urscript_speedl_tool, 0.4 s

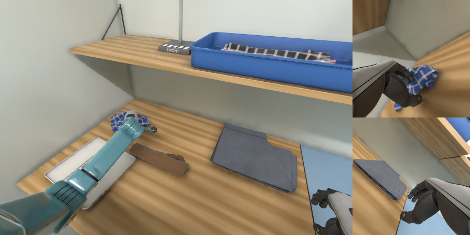R 341 413 160, 15 94 32, 41 -35 84, 40, tips 15 20 125, 21 74 125, 4 74 125. L -207 506 599, -15 90 41, 31 43 -85, 43, tips 15 -19 124, 21 -76 125, 4 -78 125. Base. Head 26 37. Camera 1317, 0 61 80, 100 0 0

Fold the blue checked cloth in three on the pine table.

speedl(in_tool([0.000, 0.000, 0.000, 0.00, 0.00, 0.00]), a=5) # right
rq_move(150) # right
set_thumb([0.000, 0.000, 0.000]) # right
set_index([0.000, 0.000, 0.000]) # right
set_middle([0.000, 0.000, 0.000]) # right
speedl(in_tool([0.000, 0.000, 0.000, 0.00, 0.00, 0.00]), a=5) # left
rq_move(175) # left
set_thumb([0.000, -0.007, 0.000]) # left
set_index([0.000, 0.014, 0.000]) # left
set_middle([0.000, 0.018, 0.000]) # left
set_base([0.000, 0.000, 0.000])
set_head([0.00, 0.00])
